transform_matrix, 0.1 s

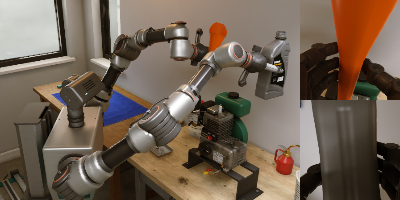R 800 -21 688, 84 43 -34, -45 89 0, 53, tips 0 -35 145, 23 35 146, 0 36 147, -23 37 147. L 617 194 681, 68 68 -27, 71 -70 0, 25, tips 0 22 144, 23 -22 146, 0 -20 146, -23 -20 146. Base. Camera 292 -1169 1060, 4 92 -40, 100 -4 0
right matrix: -0.306 -0.454 0.837 0.800 -0.159 0.891 0.425 -0.021 -0.939 -0.003 -0.345 0.688; gripper: 0.053; thumb: 0.000 -0.035 0.145; index: 0.023 0.035 0.146; middle: 0.000 0.036 0.147; ring: -0.023 0.037 0.147
left matrix: 0.195 0.711 0.676 0.617 0.193 -0.704 0.684 0.194 0.962 -0.003 -0.274 0.681; gripper: 0.025; thumb: 0.000 0.022 0.144; index: 0.023 -0.022 0.146; middle: 0.000 -0.020 0.146; ring: -0.023 -0.020 0.146
base: 0.000 0.000 0.000

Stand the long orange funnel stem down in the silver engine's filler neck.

right matrix: -0.303 -0.453 0.838 0.799 -0.159 0.891 0.425 -0.019 -0.940 -0.005 -0.342 0.690; gripper: 0.038; thumb: 0.000 -0.008 0.137; index: 0.023 0.020 0.144; middle: 0.000 0.020 0.144; ring: -0.023 0.022 0.144
left matrix: 0.194 0.710 0.677 0.615 0.194 -0.704 0.683 0.196 0.962 -0.001 -0.274 0.681; gripper: 0.010; thumb: 0.000 0.001 0.136; index: 0.023 -0.008 0.141; middle: 0.000 -0.007 0.142; ring: -0.023 -0.008 0.141
base: 0.008 -0.010 -0.008
